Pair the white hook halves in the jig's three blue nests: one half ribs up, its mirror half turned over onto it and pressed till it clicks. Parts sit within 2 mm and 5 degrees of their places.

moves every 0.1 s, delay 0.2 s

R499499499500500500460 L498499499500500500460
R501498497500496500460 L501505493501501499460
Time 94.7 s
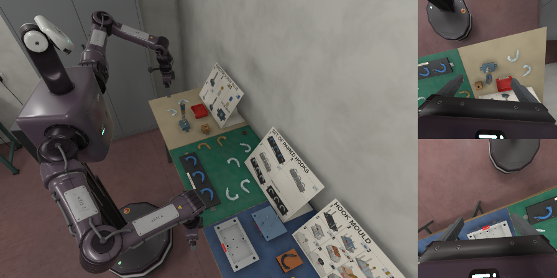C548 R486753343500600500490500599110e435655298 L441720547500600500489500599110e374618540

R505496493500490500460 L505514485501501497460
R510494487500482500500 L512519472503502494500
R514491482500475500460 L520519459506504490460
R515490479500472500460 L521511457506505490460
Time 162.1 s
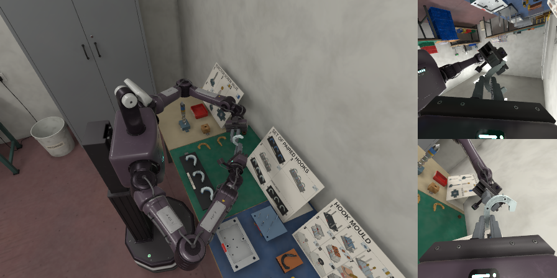C548 R540725444518501598547412492011e486709312 L533719444482500402595475483014e464711542

R499501500 L499499500
R499501498 L499501507501500499500
R498500494 L499503518501500497500
R497499491 L494512521505501489500
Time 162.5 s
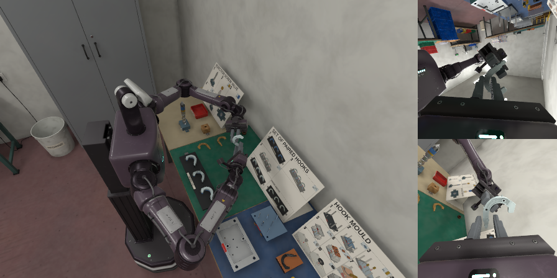C548 R540725444518501598547412492026e486709312 L533719444482500402595475483014e464711542

R496499489 L484527514513503476500
R495499486 L477535505518505467500
R495499482 L475537499519508464500
R495499480 L475537497519512465500
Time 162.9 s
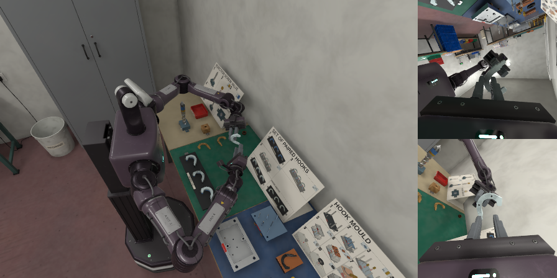C548 R539725441518501598547412492026e483709310 L530726451481513403589459478014e461703545

R496500479 L476536497520514466500e501460491
R496500481 L476536497520517467500e503463489
R496500484 L476535497521519469500
R497499489 L476535498521522472500e509478486
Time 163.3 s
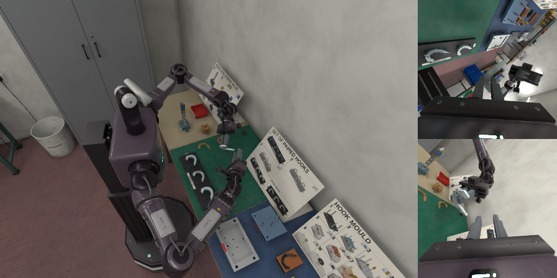C548 R538725432518501598547412492026e476707305 L520742451483549415552431450014e458686544

R498499495 L477534499521525474500e513482484
R499499499 L477534499521527476500e518486481
L477533499521528479500e522485474
L476532499522529482500
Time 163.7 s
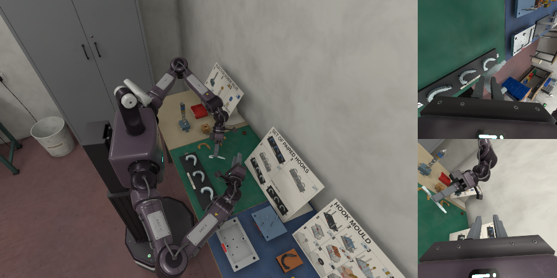C548 R537725427518501598547412492026e472707303 L510758449488580441499440420014e462675538

R498499500 L477530499522529485500
L479527500520528488500
L481524500518525492500
L484519500514519495500
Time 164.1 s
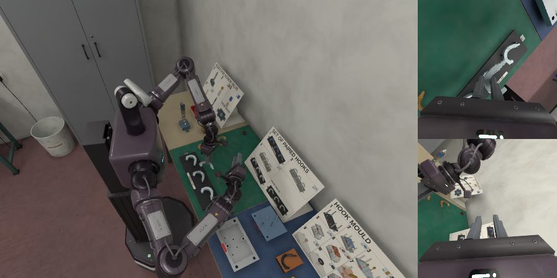C548 R537725427518501598547412492026e472707303 L500773449494597475449476418014e472667524

L486516499509513497500
L489512500505507498500
L494506501
L497502500500500500500
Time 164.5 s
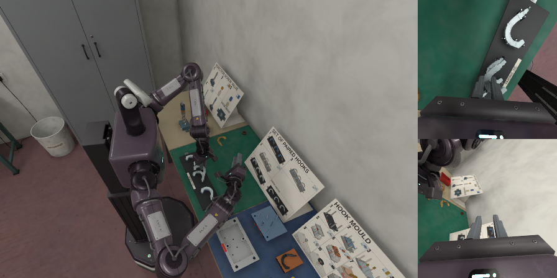C548 R537725427518500598547412492026e472707303 L493783448499600498424498435014e481665506

hold
hold
hold
hold
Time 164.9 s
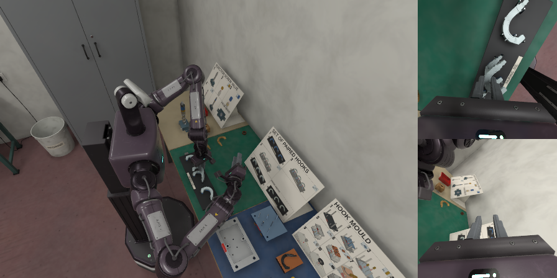C548 R537725427518501598547412492026e472707303 L492784448499600500423500436014e482666504

hold
hold
hold
R499499502 L499499502
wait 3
L499507500500501500500
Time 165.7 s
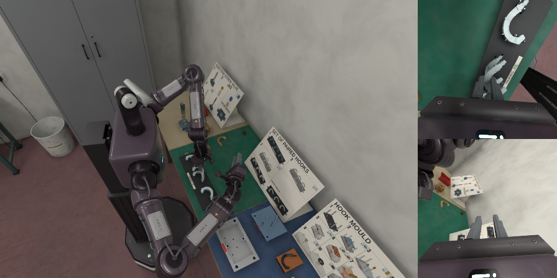C548 R537725427518501598547412492026e472707303 L492784449499600500423499436014e482666505

L499515499e508508491
R499500501 L500518499500501500500
L500517500
L499514501
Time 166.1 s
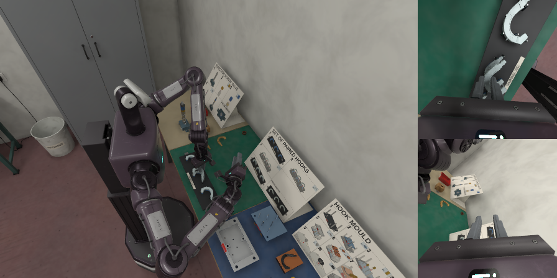C548 R537725427518501598547412492026e472706303 L492789448499600500422499437014e484667503

L498510501
L498507501
L499506501
L499507501
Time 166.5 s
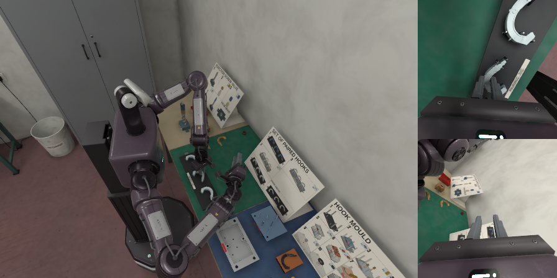C548 R537725427518501598547412492026e472706303 L492794448499600500422499437014e487672501

L499509501
hold
hold
L499504501
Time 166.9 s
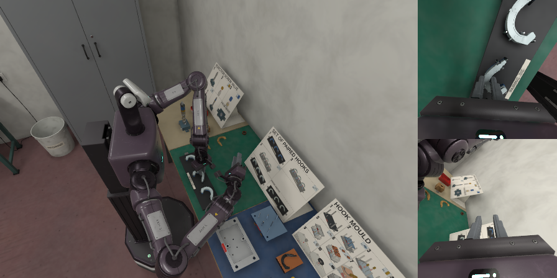C548 R537725427518500598547412492026e472706303 L492795448499600500422499437014e487672501

L499501501
L498500501
hold
hold
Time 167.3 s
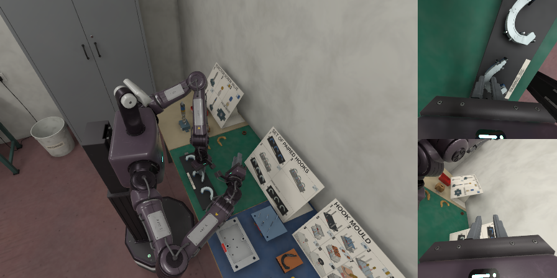C548 R537725427518501598547412492026e472707303 L492795448499600500422499437014e487672501

L498500501500500500512
hold
hold
hold
hold
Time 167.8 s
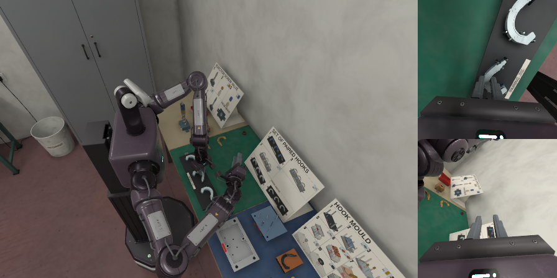C548 R537725427518501598547412492026e472706303 L492795448499600500422500437014e487672501

hold
L500494500
L500485500
L499472501
